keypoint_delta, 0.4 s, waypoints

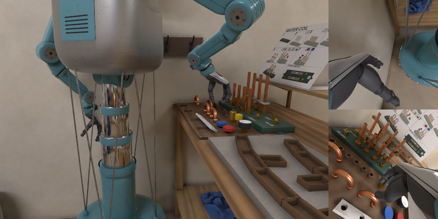R 241 216 1002, 0 100 2, 99 0 11, 27, tips 15 26 124, 21 67 126, 5 67 125. L -395 456 1167, -27 85 -44, -44 -52 -73, 96, tips 15 12 123, 21 -106 124, 4 -106 125. Base. Camera 1078, 0 25 97, 100 0 0

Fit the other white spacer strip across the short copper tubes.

R482513499503499494494500493t500500500i500500500m500500500 L500500500500500500500500500 B500500500
